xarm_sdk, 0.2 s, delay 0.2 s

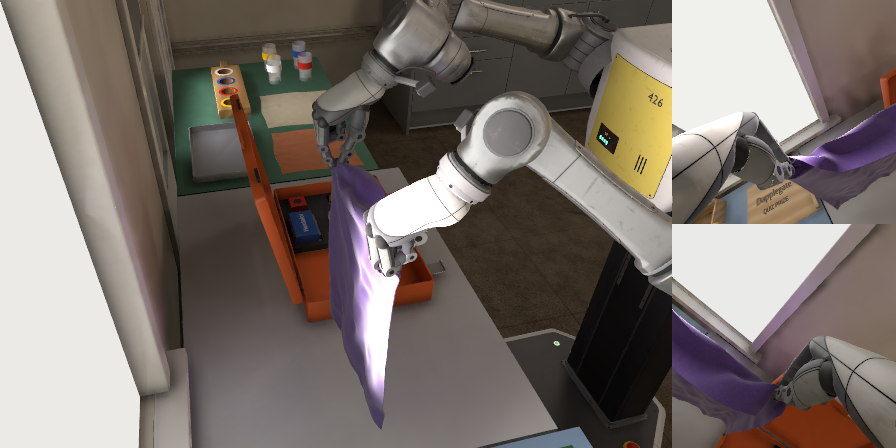R 735 45 441, 1 -9 -100, 100 0 1, 0, tips 18 47 134, 17 62 135, 7 49 68, -11 46 61. L 736 315 442, 0 -9 -100, -100 0 0, 0, tips 18 -47 134, 18 -57 136, 7 -48 68, -11 -47 60. Base. Camera 943 821 938, -20 -76 -62, -97 25 0
right.set_servo_cartesian([734.9, 45.1, 441.1, 179.6, 5.1, 89.8])
right.set_gripper_position(0)
right.move_thumb(17.9, 47.0, 134.5)
right.move_index(17.2, 62.4, 134.9)
right.move_middle(7.4, 48.8, 68.0)
right.move_ring(-11.0, 46.2, 60.5)
left.set_servo_cartesian([735.8, 315.2, 441.8, 179.7, -5.3, -90.2])
left.set_gripper_position(0)
left.move_thumb(17.9, -46.6, 133.6)
left.move_index(18.2, -56.6, 135.9)
left.move_middle(6.8, -48.4, 67.7)
left.move_ring(-10.6, -46.9, 60.3)
base.move(0.0, 0.0, 0.0)

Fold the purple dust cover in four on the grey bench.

right.set_servo_cartesian([734.9, 45.1, 441.2, 179.6, 5.1, 89.8])
right.move_thumb(23.9, 88.8, 109.3)
right.move_index(26.0, 23.3, 111.4)
right.move_ring(-11.0, 45.6, 60.8)
left.set_gripper_position(2)
left.move_thumb(23.2, -86.2, 110.0)
left.move_index(27.0, -13.6, 108.3)
left.move_middle(6.8, -48.4, 68.0)
left.move_ring(-10.6, -46.3, 60.4)
